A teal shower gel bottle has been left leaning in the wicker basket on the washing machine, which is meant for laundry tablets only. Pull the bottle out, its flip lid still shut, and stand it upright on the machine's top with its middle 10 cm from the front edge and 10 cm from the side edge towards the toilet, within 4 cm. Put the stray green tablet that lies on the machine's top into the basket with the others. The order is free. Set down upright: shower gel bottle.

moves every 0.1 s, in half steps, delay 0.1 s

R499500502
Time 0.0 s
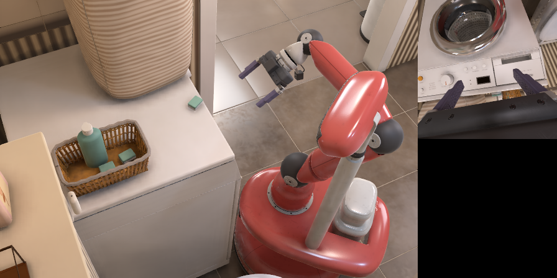C555 R534792496427561470541505409110e622772441

R499494502
R499480502e500482500
R499466502e500464500
R499456502e500456500
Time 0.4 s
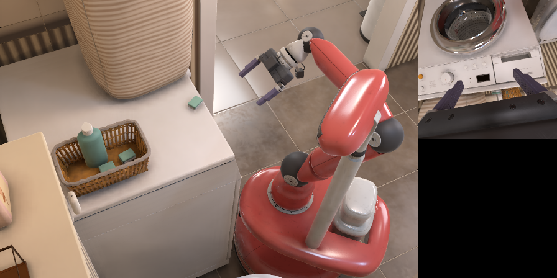C555 R534789496427561470541505409110e622771441

R499452502e499458502
R499454502e499460502
R499464502e500460500
R499478502e501466498
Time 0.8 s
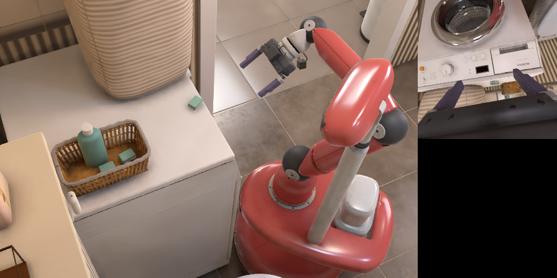C555 R534779496427561470541505409110e622762441

hold
hold
hold
hold
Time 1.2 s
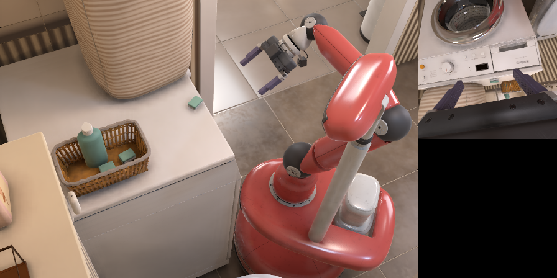C555 R534778496427561470541505409110e622757441

hold
R496500499503498500500
R495498497506494499500
R490496493513488499500
R487496491518484498495
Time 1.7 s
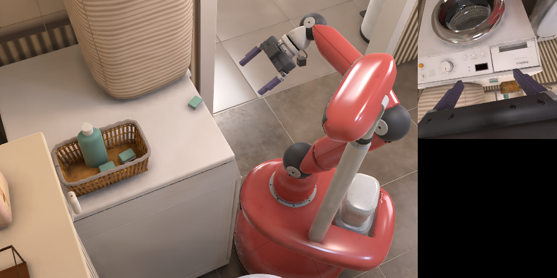C555 R534777495428562470543507410110e622757441

R484494488522480496500
R483494486527476497496
R482494485527476497500
R480494486527476497500
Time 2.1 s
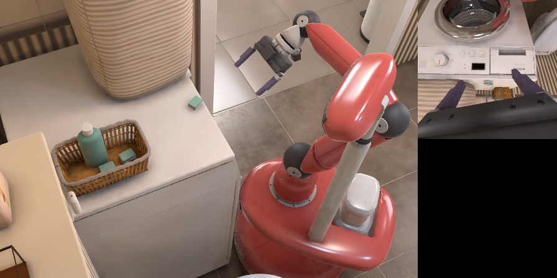C555 R531776493433569471556520420104e622757443

R480492486527476497500
R480494486527476497495
R483494486527476497500
R482494487527476497500
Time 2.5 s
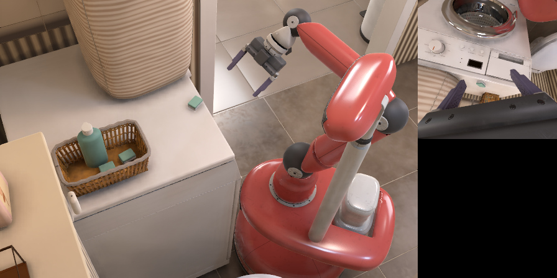C555 R527775489441576474570533437099e620756446

R482492487527476497500
R480492486527476497496
R480492486527476497500
R482494487526476498500
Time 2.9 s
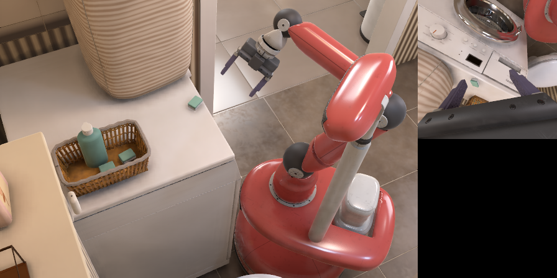C555 R523773486447582480581542459095e619754448

R481492489526476498500
R481492489527476497495
R479492488528476498500
R481492489528476498500
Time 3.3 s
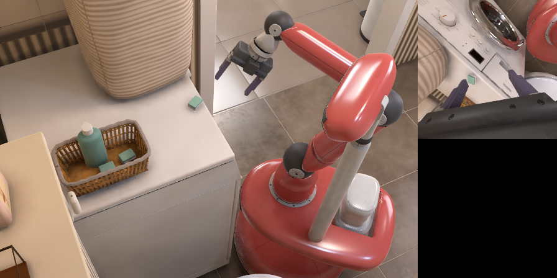C555 R519772483452587488587546484090e617753450

R481492489527476497500
R481492489527476497496
R481492489527476497500
R482490487527476497500
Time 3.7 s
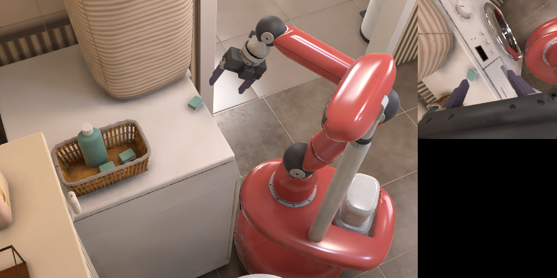C555 R514770480455590498589544510086e615752452

R480490486527476497500
R479490488527476497495
R480492491527476497500
R481492489527476497500
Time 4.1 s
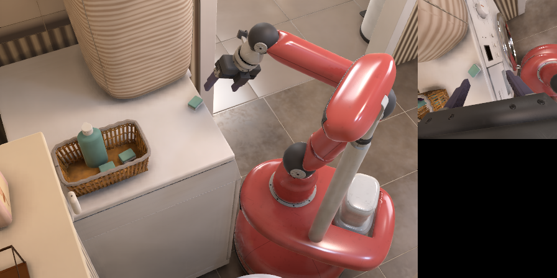C555 R510768477457590509586537535081e612751453

R481490489526476498500
R478490489526476498496
R478490489527476497500
R479490488528476498500
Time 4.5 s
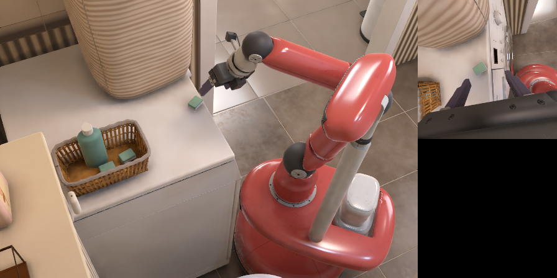C555 R506766474457588519578526557077e610750455

R481488489528476498500
R481488489527476497496
R481490489524478497500
R484492491520482499500
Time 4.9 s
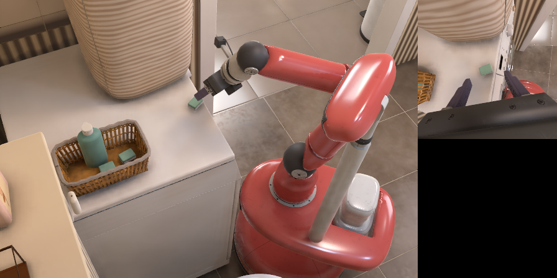C555 R501763471455584529567510574073e608749455

R489494495513486499500
R494496498508492499500
hold
hold
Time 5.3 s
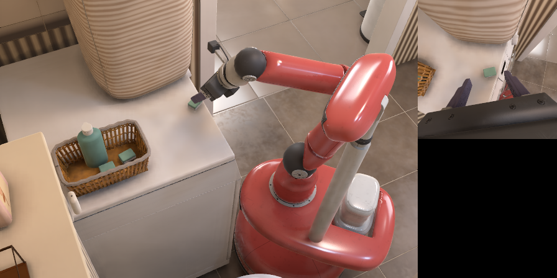C555 R499762470452581534558500581073e606749456

R499500502500500500500
hold
hold
hold
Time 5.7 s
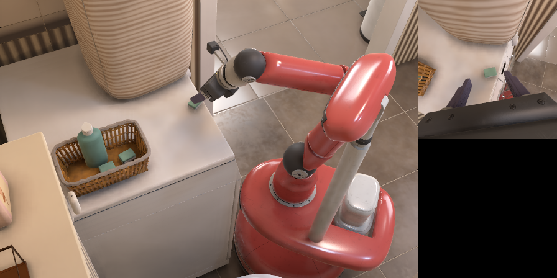C555 R498762470452581534558500581073e606748456

R500500503
R502500504
hold
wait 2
R497508505
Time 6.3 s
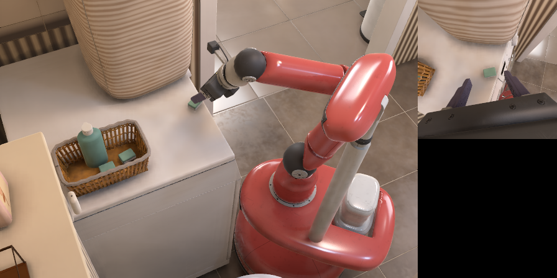C555 R498762470452581534558500581073e606749456

R494518508500500500496
R490532515e501500508
R486546520500500500493
R483552520
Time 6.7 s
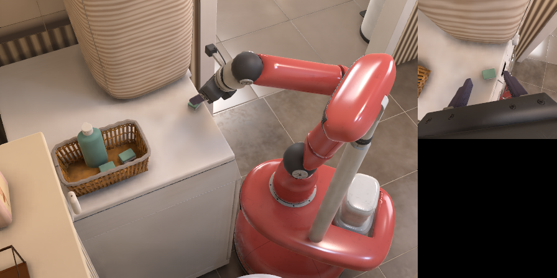C555 R497768472452581534558500581063e607749457

R486552517500502500495
R489544512
R493534507
R497520505
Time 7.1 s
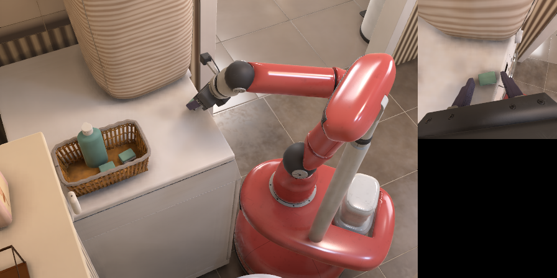C555 R494778475453581535559499581058e607749457

R499510504
R500506503
hold
hold
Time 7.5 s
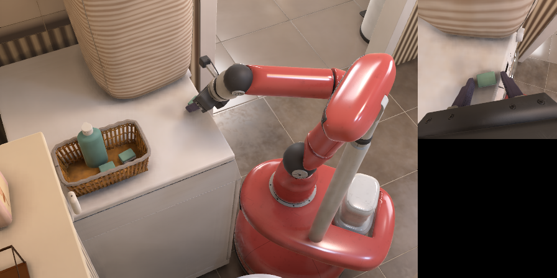C555 R493781475453581535559499581058e607749457

R500498503499500502460
R500498503499500502460
R500498500500500500460
R500500500500500500460
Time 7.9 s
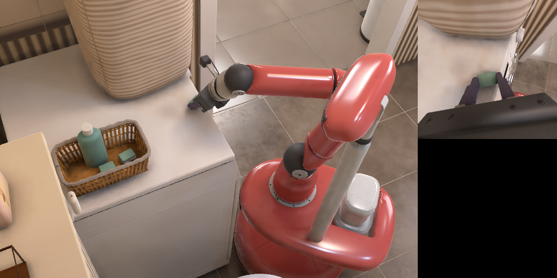C555 R493781475452581535559500581039e607749457

hold
hold
hold
R499494502500498500500
R496484499500496500500
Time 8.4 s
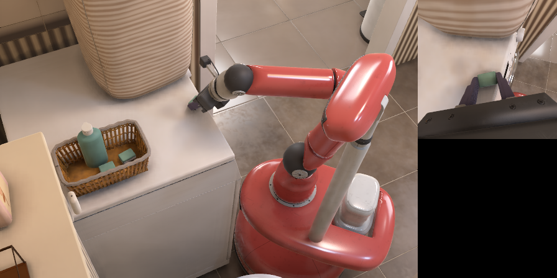C555 R493781475452581535559500581039e607749457

R486472488500492500500
R476464475500486500500
R462454461501478498500
R450448450500472500500
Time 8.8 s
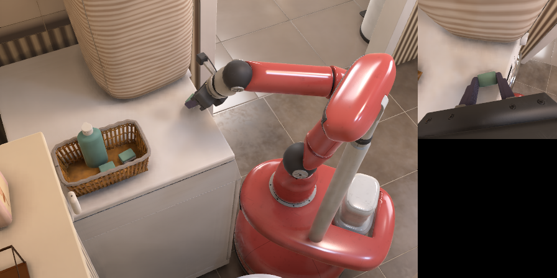C555 R490775472450581532554500584039e604748458

R444446444500468500500
R441446441500464500500
R439444440502464501500
R442448440500466503500
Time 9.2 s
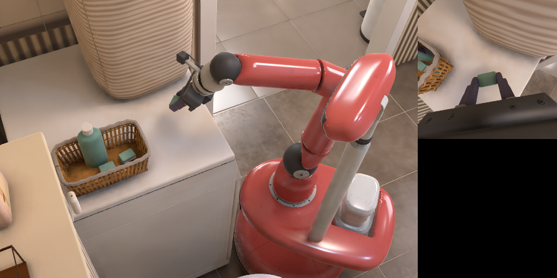C555 R478763460445581520532499595039e592745460

R443454438499466502500
R444464441500464500500
R446478442502464501500
R447490443500464503500
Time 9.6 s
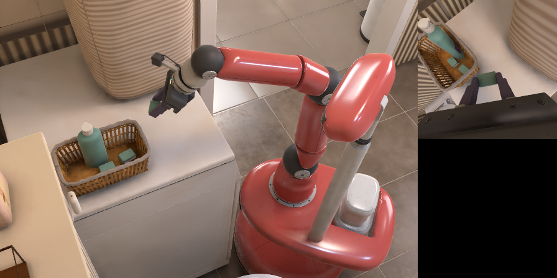C555 R465754447442581505506498600039e576744461

R448498441499466502500
R450502443500466500500
R455504449500468500500
R463502459500474500500
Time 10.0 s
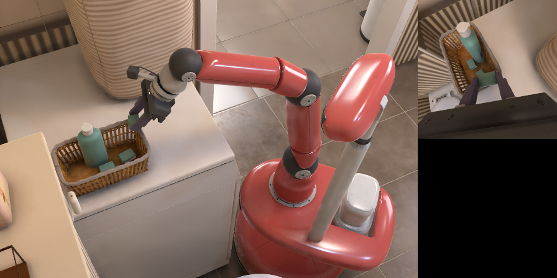C555 R453753434442581490480498598039e562746460

R475500470499482502500
R484500481499488502500
R496498492
hold
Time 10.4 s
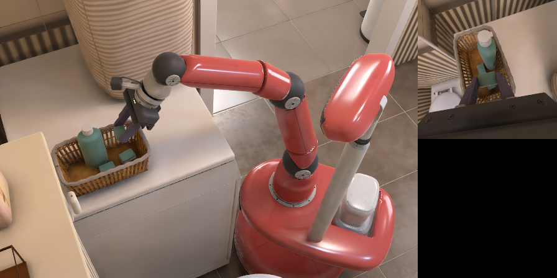C555 R447754427444581481465498594039e553748459

hold
hold
hold
R502498501
R502502501501500498500
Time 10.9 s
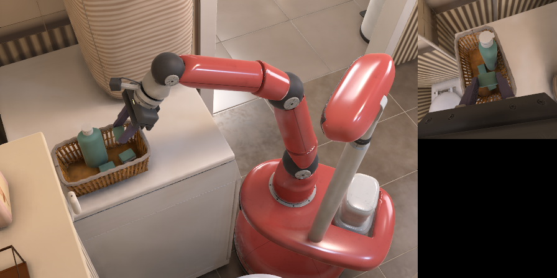C555 R446754427444581481465498594039e553748459

R502510501
R504524501502500494500
R506540502502500490500
R503552502505500486500
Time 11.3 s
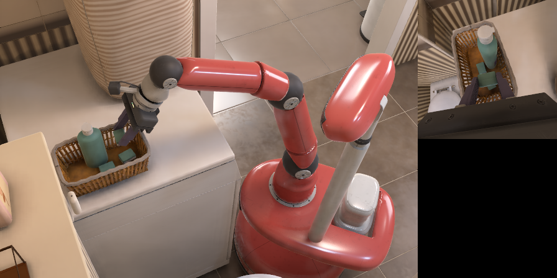C555 R447758427447583482465498594039e553748459

R503558502505500486500
R504552501505500486500
R504540501502500490500
R503528502501500491500
